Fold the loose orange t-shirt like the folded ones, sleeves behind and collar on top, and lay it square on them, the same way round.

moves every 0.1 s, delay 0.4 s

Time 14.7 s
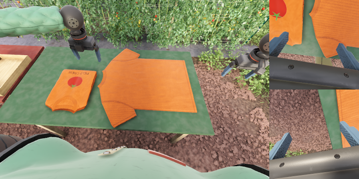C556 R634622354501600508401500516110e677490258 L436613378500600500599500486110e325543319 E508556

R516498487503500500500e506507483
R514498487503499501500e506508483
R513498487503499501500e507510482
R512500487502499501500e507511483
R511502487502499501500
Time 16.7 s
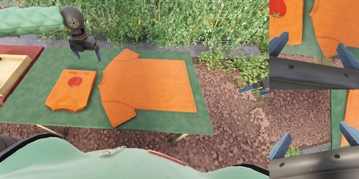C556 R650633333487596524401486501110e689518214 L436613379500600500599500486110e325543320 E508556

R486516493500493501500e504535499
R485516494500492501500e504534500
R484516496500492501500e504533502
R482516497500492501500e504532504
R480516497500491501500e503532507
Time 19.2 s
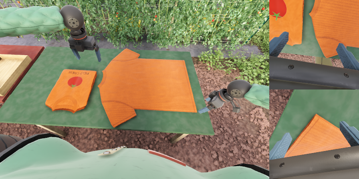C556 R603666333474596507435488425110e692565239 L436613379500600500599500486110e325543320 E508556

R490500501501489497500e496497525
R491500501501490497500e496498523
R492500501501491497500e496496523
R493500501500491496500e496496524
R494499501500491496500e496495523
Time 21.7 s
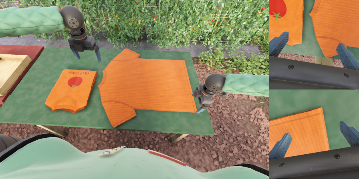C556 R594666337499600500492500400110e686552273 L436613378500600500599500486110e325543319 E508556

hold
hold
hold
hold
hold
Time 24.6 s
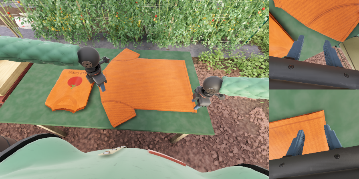C556 R594672337500600500494500400045e685556274 L453640345500600500560500420045e332553329 E508556

R499503499 L512528475500515499500
R499503499 L511527476500515499500e518516516
R499502499 L510527476500515500500
R500502499 L510526478500514500500
R500502499 L510526479500513500500
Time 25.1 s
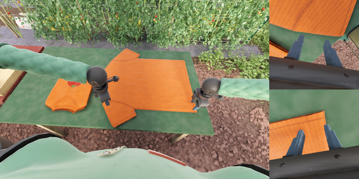C556 R594675337500600500494500400045e685558275 L459655332500600500534500406045e339563336 E508556

R500502499 L509524480500513500500
R499502499 L508523481500512500500
R499502499 L507521483500511500500
R499501499 L507518485500509499500e516511510
R499501499 L506516487500508499500
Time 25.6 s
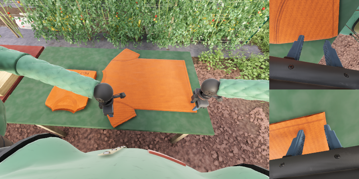C556 R594677337500600500494500400045e684558275 L464668321500600500510500400045e348572343 E508556

L503509492500505500500
hold
hold
L499499499
hold
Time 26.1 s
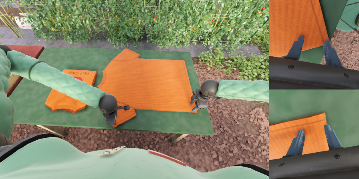C556 R594678337500600500494500400045e684559276 L468678314500600500494500400045e355579347 E508556

hold
L499499499
L498498499
hold
R498498499
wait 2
R499501499 L499502499
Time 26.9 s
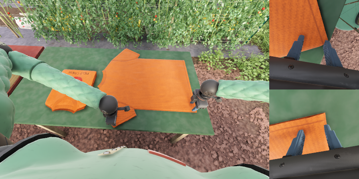C556 R594678337500600500494500400045e684559276 L468678314500600500494500400045e355579347 E508556

R499505499 L500506500
R499508499 L500509501
R499509500500500499500 L499511502
R499507500 L499509501
R499504499 L499505500
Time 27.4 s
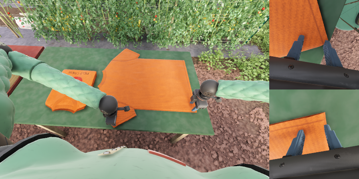C556 R594679337500600500494500400045e684559276 L468679314500600500494500400045e355579347 E508556

R499502498 L499502499
R499501498 L499502499
R499501499
L499502499
hold
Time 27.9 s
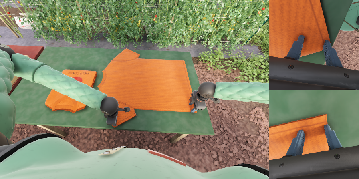C556 R594683337500600500494500400045e683561278 L468683315500600500494500400045e356582347 E508556

L499501499
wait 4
R500501499499500500490 L499501499500500500490
R500501499499500500490 L499501499500500500490
R499501499500500500490 L499502499500500500490
R499500498500500500490 L499501499500500500490
R499501498499500500490 L499501499500500500490
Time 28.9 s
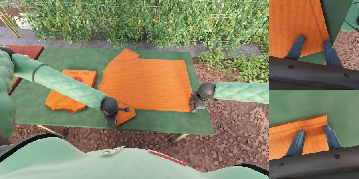C556 R594683337500600500494500400045e683562278 L468683315500600500494500400045e356582347 E508556

R500501498499500500490 L499501499500500500490
R500500498500500500490 L499501499500500500490
R500501498500500500492 L499502499500500500490
R499501498499500500492 L499501499500500500492
L499501499500500500492
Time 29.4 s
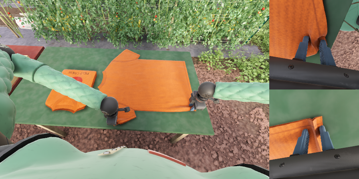C556 R593683337500600500494500400017e683562278 L468683315500600500494500400026e356582347 E508556

hold
hold
L499502499501500500495
hold
L499501499500500500500
hold
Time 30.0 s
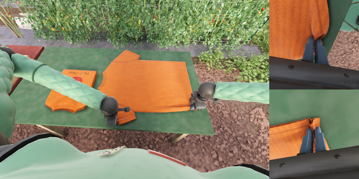C556 R594683337500600500494500400007e683562278 L468683315500600500494500400006e355582347 E508556

hold
hold
hold
hold
R499500499
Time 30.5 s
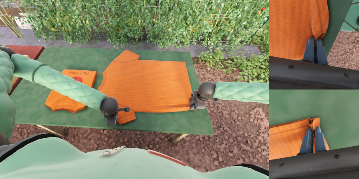C556 R594683337500600500494500400006e683562278 L468683315500600500494500400004e355582347 E508556

L499502499
R499501499
L499501499
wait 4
L499502499
hold
hold
L499501499
hold
hold
hold
L499502499
hold
L499501499
hold
hold
hold
L499502499
hold
hold
L499501499
hold
hold
hold
L499502499
hold
hold
L499501499
hold
hold
hold
L499502499
hold
hold
L499501499
hold
hold
hold
L499502499
hold
hold
R500498499 L499496499
R500496499 L499490500
R499494500 L500486501499500500500
R499492500 L500484501
R499491500500500500495 L499483502499500500500
R499491500499500500500 L499482503499500500500
R499491501498500500500 L499481505498500500500
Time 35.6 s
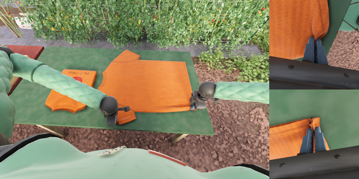C556 R594682337500600499494499400006e683561277 L468680315500600500494500400004e355581347 E508556

R499491502497500500500 L499480507497500501500
R499490502497500500500 L500480509497500501500e498481505
R500490503497500500500 L500480510497500500500e500480504
R500490503496500500500 L500480512496500500500
R499490504496500500500 L500479514495500500500
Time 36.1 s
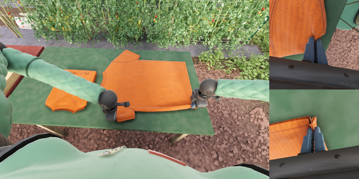C556 R594678338500600497494497400004e683559277 L468670318500600497494497400004e353574347 E508556

R499490505495500500500 L500480516495500500500
R500491506495500500500 L500481518495500500500
R500491506494500500500 L500482520494500500500
R500492506493500500500 L501483522494500500500
R500492507493500500500 L501483524494500500500
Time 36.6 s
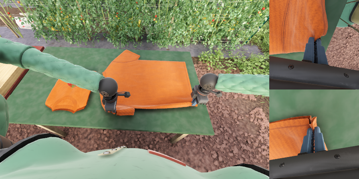C556 R594673340499600490494490401004e683557280 L468660325499599490494490401004e351564348 E508556

R500492508493500500500 L501484526493500501500
R500492509493500500500e491496519 L501486528493500501500e506488507
R500493509493500500500e490497520 L501487528493500501500
R499493510492500500500e489497522 L501489530492500500500
R500494509492500500500 L501491531492500500500
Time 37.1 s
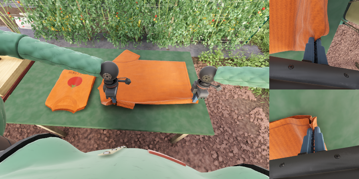C556 R594670344499598478494478403004e680556285 L469652337499598478494478403004e351557348 E508556

R500495510492500500500 L500493531492500500500
R500495510492500500500 L501494532492500501500
R500497509492500500500 L501497531492500501500
R500498509492500501500 L502499533493500500500e518504513
R500499509492501501500 L501501532493500500500e518504513
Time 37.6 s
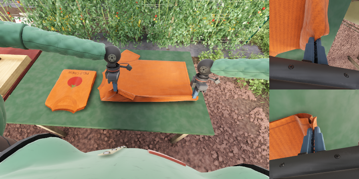C556 R594667349499594465495465406004e676554293 L470646353498594465495465407004e354554350 E508556

R499499510492500500500 L501502531493500500500e520504514
R500500509493500500500 L500505530493500501500
R500499509494500500500 L501506530493500501500
R500501508494500500500 L501508528494500500500
R500501508494500500500 L501509526495500500500
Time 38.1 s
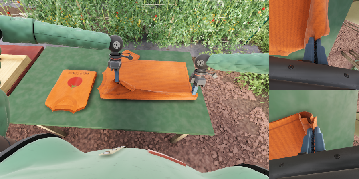C556 R595667354497588453494453412004e673555298 L471647368497588453495453412004e359554354 E508556

R499502507494500500500 L500511524495500500500
R500502507495500500500 L501513523495500500500e526512514
R500503506496500500500 L501514520496500500500
R500503506496500500500 L501513519497500501500
R500504505497500500500 L500514517497500501500
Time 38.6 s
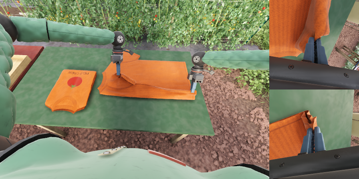C556 R595668359497582442495442418004e667558306 L472652385497582442495442419004e369560360 E508556

R499504504497500500500e487505515 L500515515497500500500
R500504503e489506512 L500516512
R499503503498500500500e489507512 L500516511499500500500
R500504502 L500515509
R500504502 L499515507
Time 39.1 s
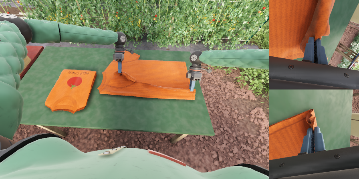C556 R595670362497578437495437422004e663560311 L472660395496577437496437423004e378565364 E508556

R500504501 L499514506
R499504500 L500514504
R499504500 L500513503e518511506
R500503500 L499513502
R500503500 L499512501
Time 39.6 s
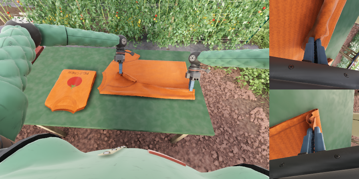C556 R595673364496577436495436423004e661561313 L473668400496577436496436423004e383570365 E508556

R499502499 L499510499
R499500499 L500505499
L499501499
hold
hold
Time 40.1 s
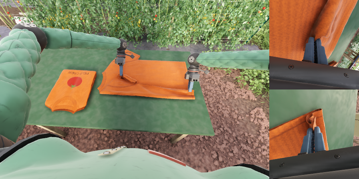C556 R595676364496577436495436423004e660563313 L473675401496577436496436423004e385573366 E508556

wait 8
R499497501500500500540 L500497501500500500540
R500495503501500500540 L500495503500500500540
R500492505502500500540 L500493505501500500540
R500491506502500500533 L499491506502500499527
R499491508502500500500 L499491508503500499500
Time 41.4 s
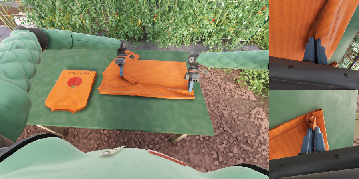C556 R595676364496577436495436423004e660563314 L473676401496577436496436423004e386574366 E508556

R499491510503500500500 L500491511503500500500
R500491513504500500500 L500491512504500500500
R501490514504500500500 L500490513504500500500e512496506
R500489515505500499500 L500490515505500500500e512495506
R500488517506500499500 L501488517505500500500e513496506
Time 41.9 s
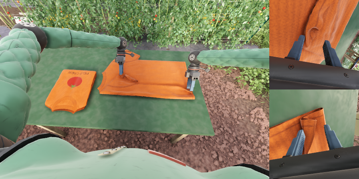C556 R595673368496579439495438421045e660561314 L473673405497579438495438421045e386572366 E508556

R501487518506500500500 L500487518506500499500e512497506
R501486519506500500500 L500487519506500499500
R500485521506500499500e490494512 L500486521507500500500
R500486520506500499500 L500486520506500500500
R500490513 L500490513504500500500
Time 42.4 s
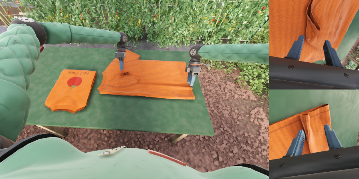C556 R596668375497583445495445417045e660559314 L473668412497583444495444417045e387568367 E508556

hold
hold
hold
hold
R500499507502500500500 L499499507502500499500
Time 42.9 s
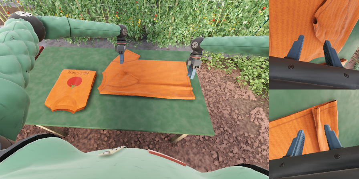C556 R596662385497588453495453412045e659554316 L474662422497588453495453412045e388564368 E508556

R500500515505500500500 L500500515504500499500
R500501522506500500500 L501501522506500500500e519504506
R501502524507500499500 L502502525507500500500e523503508
R501502528508500499500 L502502529508500500500
R502502530508500499500 L502503531509500499500
R502504532509500500500e482508518 L502504532509500499500
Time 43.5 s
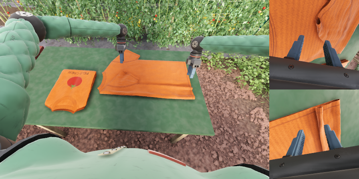C556 R597662388497590456495456411045e659555316 L474662425498589455495455411045e389564369 E508556

R501505533510500500500 L502505534509501499500
R501506535510500499500 L502507535510501500500e531510508
R502508535510500499500 L502508536510500500500e533511508
R501510534510500499500 L503509536510500500500e533514506
R502512533510500499500 L502511535510500499500e534517506
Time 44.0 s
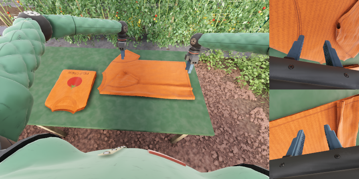C556 R598666405498595469494469405045e653556322 L476666442499595469494469405045e397565371 E508556

R501512532509499499500 L502512533510500499500
R502511531509499499500 L502511531509500500500
R501511528508500500500 L502512528508500500500
R501511526508500500500e477516516 L501511526508500499500
R501510522507500500500e478515515 L500510523507500499500
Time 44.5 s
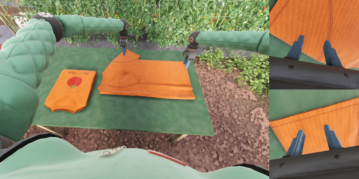C556 R599671423499599486494486401045e646560327 L477671461500599485494485401045e408568374 E508556

R500507518505500499500 L501507518506500500500
R500503510503500499500 L501504510
L499499503502500500500
hold
R499498498
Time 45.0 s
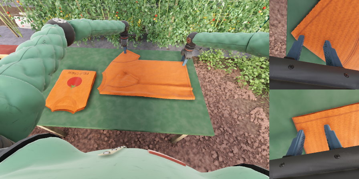C556 R600678437499600498495498400045e640565331 L479678476500600498493498400045e418574374 E508556

hold
hold
R499501499 L499501499
R500505498500501500500 L499505500
R501508497 L499508500
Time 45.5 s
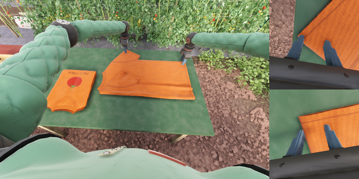C556 R600678439500600500495500400045e640565331 L479678478500600500493500400045e418574374 E508556

R501508496 L498509500500499500500
R500506497 L498507500
R500503498 L498504499
R500502498 L498502498
hold
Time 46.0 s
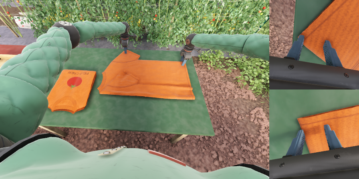C556 R601681439500600500494500400045e640567331 L479681478500600500494500400045e420576374 E508556

hold
hold
hold
hold
hold
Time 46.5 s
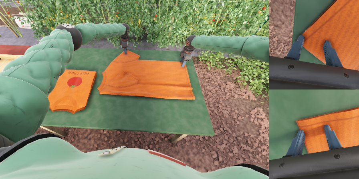C556 R601683439500600500494500400045e640568332 L479683479501600500494500400045e422578374 E508556

L499501498
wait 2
R500501499501500500490 L499501498500500500490
R500501499501500500490 L499501498500500500490
R500501498500500500490 L499501498500500501490
R499501498500500500490 L499501498500500501490
R499501499500500500490 L499501498500500500490
R499501499501500499490 L498501498500500500490
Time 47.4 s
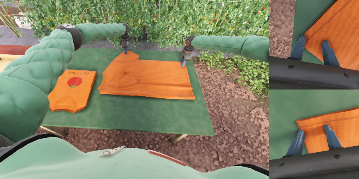C556 R601683439500600500494500400035e640568332 L479683479501600500494500400035e422578375 E508556

L498501498500500500490
L499501498500500500492
R499501498500500500500 L499501498500500500494
R500502498500500500490
R500501499500500500490
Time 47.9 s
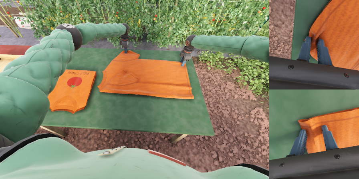C556 R601683439500600500494500400035e639568332 L479683479500600500494500400013e422578375 E508556

R499501499500500500490
R499502499500500500492
R499501498500500500493
hold
R500502498501500500495
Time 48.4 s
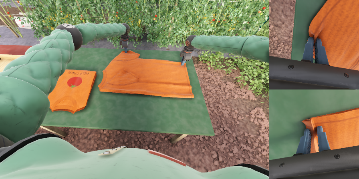C556 R601683439500600500494500400015e639568332 L479683479500600500494500400006e422578375 E508556

hold
R500501498
hold
hold
hold
R499502499
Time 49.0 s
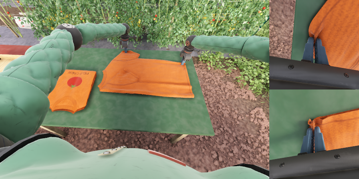C556 R601683439499600501494501400004e640569332 L479683479500600500494500400006e422578374 E508556

hold
hold
R500501498 L499502498
hold
L499501498
hold
R499502498
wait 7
R500501498
hold
R500502499
hold
hold
hold
R500501498
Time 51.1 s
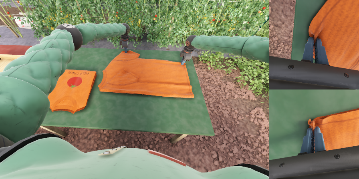C556 R601683439499600501494501400004e640569332 L479683479500600500494500400006e422578374 E508556

hold
hold
R500502498
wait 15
R500501498
hold
R500502498
hold
hold
R500499498499500499500 L499495498
R500497498 L499489497
R499495498 L498484497
R499492497501500500500 L498482496501501500500
R499490497 L499480495
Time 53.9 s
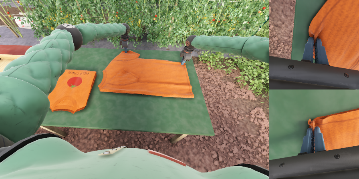C556 R601683439500600501494501400004e640569332 L479683479500600500494500400006e422578374 E508556

R500489497502500499500 L499479494502500500500
R500490497502500499500 L498479493
R499490497503500500500 L499480491502500500500e499493500
R498491496503500500500 L499479490503500499500e496491501
R499490496503500500500 L498478489504500499500
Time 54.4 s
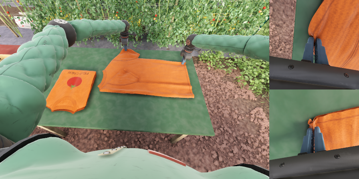C556 R601680438500600501494501400004e642566330 L478674477500600502494502400005e414572374 E508556

R499490495504500500500 L498478487504500500500
R500489494505500500500 L499479484504500500500
R499490493505500499500 L499479482504500500500
R500490493505500499500 L498479480505500499500
R499491492506500499500 L498481479505500499500e486490496
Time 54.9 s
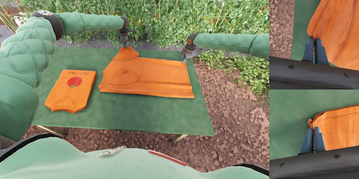C556 R601676437500600506494506400004e645564328 L478665473501600507494507400005e406565373 E508556

R499491492506500500500e504498496 L497481477506500500500
R499491491507500500500e503496498 L498482475506500500500
R499491491507500500500e505498495 L498483473507500499500
R499492489507500499500 L497486471507500499500
R499493489508500499500 L498487470507500500500
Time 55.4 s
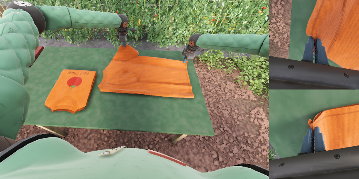C556 R601671433502599516494516401004e652559322 L478654462501599517494517402005e390554370 E508556

R499493490508500500500 L498488469507500500500
R499495489508500500500 L497490467508500499500
R499495488508500500500 L497492467508500499500e485498492
R499496488509500499500 L497495466508500500500e487498493
R499497489508500499500 L498496467507500500500
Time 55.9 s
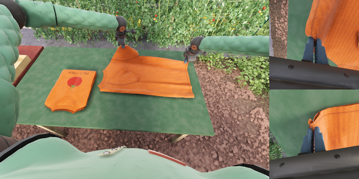C556 R600668429502596529494529405004e659556316 L477647448502595530494530405005e377548365 E508556

R499498488508500499500 L498499466507500500500
R499498488508500500500e505505493 L497501467507500499500
R498499488508500500500 L498503468507500499500
R499501489507500500500 L497505468507500500500
R499501489507500500500 L498506469507500500500
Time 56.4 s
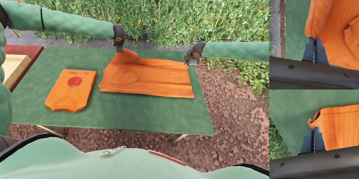C556 R600666424503591541495541409004e664556311 L476645433502591542494542409005e369546360 E508556

R499501490507500500500 L498507472507500499500e496510497
R499501491506500499500 L498509473506500499500
R498503491506500499500 L498511474505500500500
R499502492506500500500 L498513475505500500500
R500503492505500500500 L498513478505500500500
